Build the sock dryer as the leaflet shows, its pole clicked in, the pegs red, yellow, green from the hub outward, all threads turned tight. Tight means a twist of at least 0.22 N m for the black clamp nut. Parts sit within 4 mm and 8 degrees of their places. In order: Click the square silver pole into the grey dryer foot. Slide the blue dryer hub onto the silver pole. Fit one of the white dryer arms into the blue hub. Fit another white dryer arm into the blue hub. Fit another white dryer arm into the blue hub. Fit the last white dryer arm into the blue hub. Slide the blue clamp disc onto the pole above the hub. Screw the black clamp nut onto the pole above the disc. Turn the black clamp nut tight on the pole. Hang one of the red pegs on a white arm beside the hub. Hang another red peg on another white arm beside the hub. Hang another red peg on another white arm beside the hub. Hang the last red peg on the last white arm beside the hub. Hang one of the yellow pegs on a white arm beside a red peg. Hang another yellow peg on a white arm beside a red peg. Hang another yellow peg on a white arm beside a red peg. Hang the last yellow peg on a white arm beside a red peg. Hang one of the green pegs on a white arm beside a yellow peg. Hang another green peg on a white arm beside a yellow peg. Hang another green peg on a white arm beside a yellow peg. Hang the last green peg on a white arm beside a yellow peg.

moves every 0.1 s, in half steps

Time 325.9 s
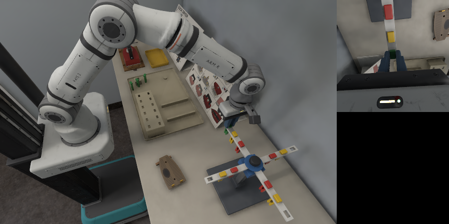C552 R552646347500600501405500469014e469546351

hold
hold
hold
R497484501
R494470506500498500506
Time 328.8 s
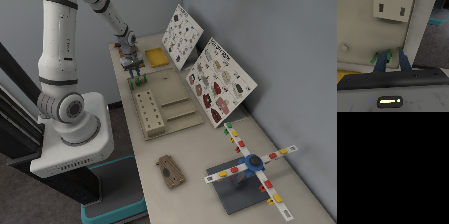C552 R444672454501600500416501446028e424536406

R428542539501496503500
R461536523
R486522510
hold
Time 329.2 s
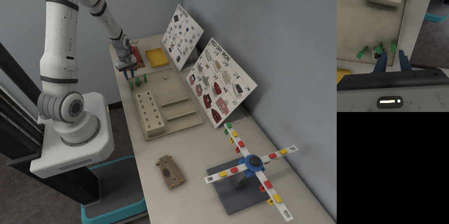C552 R436679458500600500416500445028e420540414

hold
hold
R501510498500504500500
R499520497500506500500
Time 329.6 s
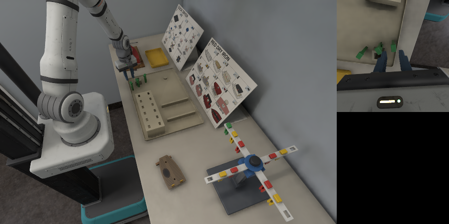C552 R436680458500600500415500447028e421540414

R499534497500506500500
R498542499500506500500
R500538500
R500528500
